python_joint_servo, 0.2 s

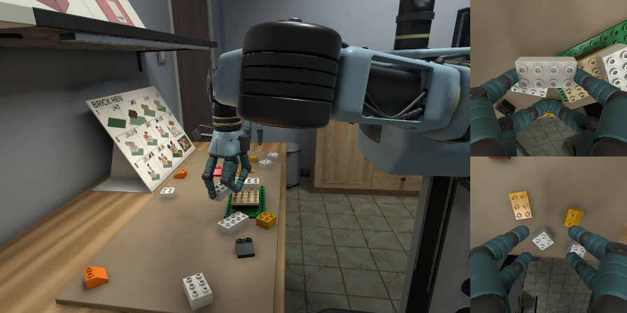R joints 108 60 -102 120 -80 89 -37, 407 -211 909, 0 0 -100, 12 -99 0, 44, tips 19 -30 131, 19 30 131, -19 30 130, -19 -29 131. L joints 104 41 -102 114 -82 84 -40, 418 120 886, 0 1 -100, -37 -93 -1, 56, tips 19 33 130, 19 -39 131, -19 -5 123, -19 5 123. Torso joints 599. Base. Camera 285 691 1157, 19 -93 -32, -98 -19 -4
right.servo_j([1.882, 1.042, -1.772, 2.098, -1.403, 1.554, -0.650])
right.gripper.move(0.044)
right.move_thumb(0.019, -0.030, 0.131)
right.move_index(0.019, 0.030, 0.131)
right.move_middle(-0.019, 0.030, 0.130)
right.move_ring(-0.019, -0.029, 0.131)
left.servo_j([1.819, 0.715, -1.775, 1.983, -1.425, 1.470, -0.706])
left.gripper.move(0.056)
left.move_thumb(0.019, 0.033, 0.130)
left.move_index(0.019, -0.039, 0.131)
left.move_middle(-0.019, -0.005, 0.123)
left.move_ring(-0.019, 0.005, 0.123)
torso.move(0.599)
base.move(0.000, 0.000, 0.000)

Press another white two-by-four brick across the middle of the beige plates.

right.servo_j([1.883, 1.042, -1.771, 2.098, -1.402, 1.555, -0.650])
right.move_middle(-0.019, 0.030, 0.131)
right.move_ring(-0.019, -0.030, 0.131)
left.servo_j([1.817, 0.697, -1.765, 2.014, -1.427, 1.466, -1.170])
left.gripper.move(0.041)
left.move_thumb(0.019, -0.013, 0.107)
left.move_index(0.019, 0.027, 0.086)
left.move_middle(-0.019, 0.027, 0.096)
left.move_ring(-0.019, -0.027, 0.096)
